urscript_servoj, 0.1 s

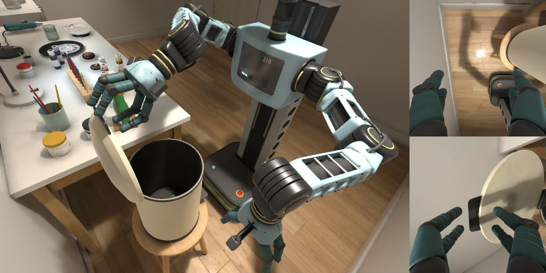R joints 116 -9 -101 48 -114 64 65, 695 72 1076, 87 1 -49, -49 -1 -87, 52, tips 19 -34 131, 19 34 131, -19 34 131, -19 -34 131. L joints 86 53 -72 69 -98 103 -75, 552 394 866, 0 0 -100, 0 -100 0, 112, tips 19 66 131, 19 -66 131, -19 -66 131, -19 66 131. Torso joints 537. Camera 770 444 1360, -48 -52 -70, -78 63 7
servoj([2.0248, -0.1532, -1.7593, 0.8394, -1.9916, 1.1238, 1.1416]) # right
rq_move(136) # right
set_thumb([0.019, -0.034, 0.131]) # right
set_index([0.019, 0.034, 0.131]) # right
set_middle([-0.019, 0.034, 0.131]) # right
set_ring([-0.019, -0.034, 0.131]) # right
servoj([1.5067, 0.9323, -1.2558, 1.2098, -1.7046, 1.8018, -1.3157]) # left
rq_move(0) # left
set_thumb([0.019, 0.066, 0.131]) # left
set_index([0.019, -0.066, 0.131]) # left
set_middle([-0.019, -0.066, 0.131]) # left
set_ring([-0.019, 0.066, 0.131]) # left
set_torso([0.537])

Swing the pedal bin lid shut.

servoj([2.0065, -0.1794, -1.7616, 0.7736, -1.9949, 1.0959, 1.1178]) # right
set_thumb([0.019, -0.035, 0.131]) # right
set_index([0.019, 0.034, 0.132]) # right
set_middle([-0.019, 0.035, 0.131]) # right
servoj([1.5067, 0.9330, -1.2555, 1.2108, -1.7039, 1.8022, -1.3152]) # left
